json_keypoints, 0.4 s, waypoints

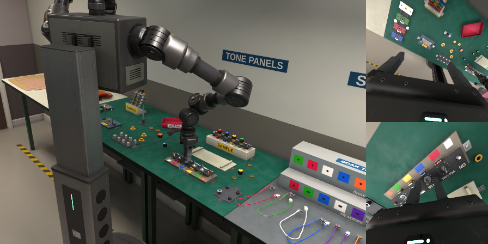R 274 -305 57, 0 0 -100, 68 73 0, 33. L 564 386 521, 0 0 -100, 0 -100 0, 110. Base. Camera -902 -885 778, 82 43 -38, 47 -88 3
{"right": {"points": [274.6, -304.5, 177.2, 256.4, -324.0, 57.2, 292.3, -285.3, 57.1]}, "left": {"points": [564.1, 386.1, 640.9, 564.1, 321.1, 520.9, 564.1, 451.1, 520.9]}, "base": [0.0, 0.0, 0.000]}

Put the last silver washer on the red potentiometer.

{"right": {"points": [251.3, -346.1, 212.0, 232.9, -365.5, 92.1, 268.8, -326.8, 92.0]}, "left": {"points": [564.1, 386.3, 640.9, 564.1, 321.2, 520.9, 564.1, 451.2, 520.8]}, "base": [-0.1, 0.0, 0.000]}
